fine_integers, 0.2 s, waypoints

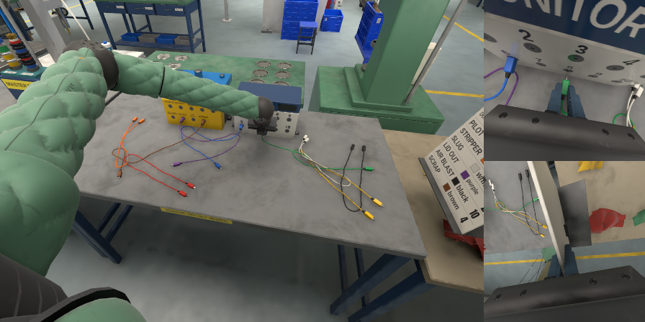R 775 -479 379, -3 20 -98, 13 -97 -20, 4. L 924 205 56, 51 7 -86, 13 -99 0, 12. Base. Head 19 45. Camera 143 23 672, 66 24 -71, 33 -94 -1
77473,-47858,37941,-29296,-1937,210,394,92432,20506,5580,-29867,-1971,-8341,1192,0,0,0,3399,7769

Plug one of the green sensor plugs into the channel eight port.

77473,-47868,38216,-29234,-1934,219,0,92517,20496,5539,-29873,-1955,-8329,0,-4,-1,-1,3391,7769
